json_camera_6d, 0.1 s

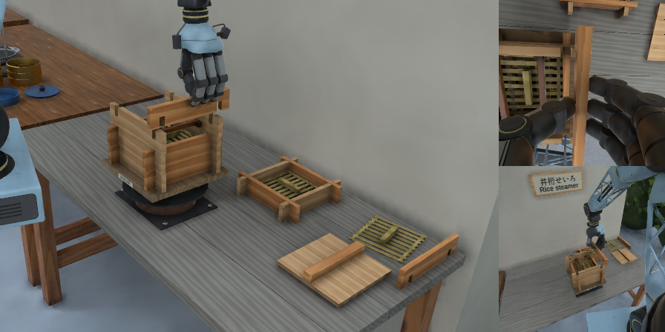R -122 -176 1394, 1 92 40, 67 29 -69, 9, tips 0 -18 176, 30 14 178, 0 14 178, -30 14 178. Base. Camera 847, 6 -88 -46
{"arm": {"position": [-0.122, -0.176, 1.394], "rotation": [0.746, -0.274, 0.607, 0.666, 0.288, -0.688], "gripper": 0.009, "thumb": [0.000, -0.018, 0.176], "index": [0.030, 0.014, 0.178], "middle": [0.000, 0.014, 0.178], "ring": [-0.030, 0.014, 0.178]}, "base": [0.000, 0.000, 0.000]}

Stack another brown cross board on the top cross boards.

{"arm": {"position": [-0.129, -0.176, 1.402], "rotation": [0.747, -0.271, 0.608, 0.665, 0.290, -0.688], "gripper": 0.000, "thumb": [0.000, -0.005, 0.170], "index": [0.030, 0.007, 0.175], "middle": [0.000, 0.008, 0.175], "ring": [-0.030, 0.007, 0.175]}, "base": [0.000, 0.000, 0.000]}
